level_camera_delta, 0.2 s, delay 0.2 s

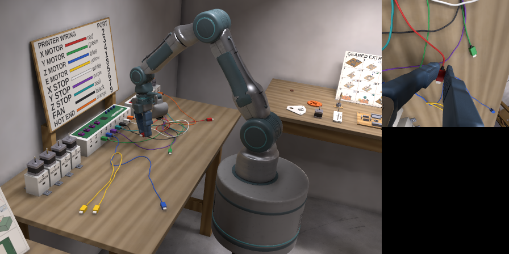R -127 785 1543, 12 99 -12, 69 -17 -70, 14. Base. Camera 1701, 3 43 90, 100 -7 0

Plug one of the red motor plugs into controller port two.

R543502520501466500486 B500500500
